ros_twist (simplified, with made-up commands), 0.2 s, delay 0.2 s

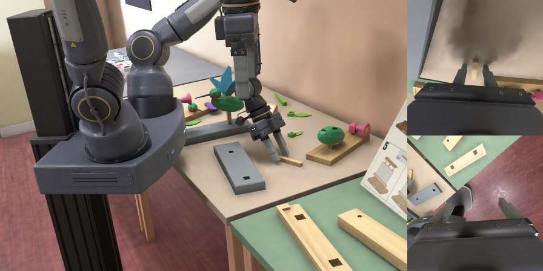R 406 -331 400, 0 0 -100, 0 -100 0, 110. L 443 147 20, 41 -28 -87, 57 82 0, 37. Base. Camera 490 -1111 633, -20 90 -39, 98 17 -10

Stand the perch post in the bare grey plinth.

right_twist: {linear: {x: 0.000, y: 0.000, z: 0.000}, angular: {x: 0.00, y: 0.00, z: 0.00}}
right_gripper: {position: 0.110}
left_twist: {linear: {x: 0.002, y: 0.003, z: -0.004}, angular: {x: 0.00, y: 0.00, z: 0.00}}
left_gripper: {position: 0.000}
cmd_vel: {linear: {x: 0.000, y: 0.000}, angular: {z: 0.00}}
